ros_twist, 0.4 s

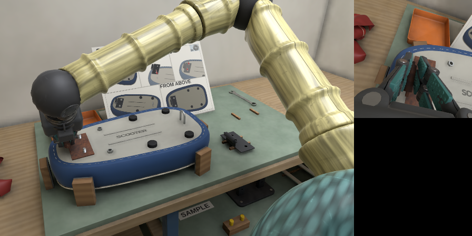R 723 -64 146, 61 -26 -75, -40 -92 -1, 14. Camera 113 211 521, 57 -67 -47, -76 -65 0

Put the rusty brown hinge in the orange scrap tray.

twist: {linear: {x: -0.002, y: -0.001, z: 0.045}, angular: {x: 0.00, y: 0.00, z: 0.00}}
gripper: {position: 0.000}
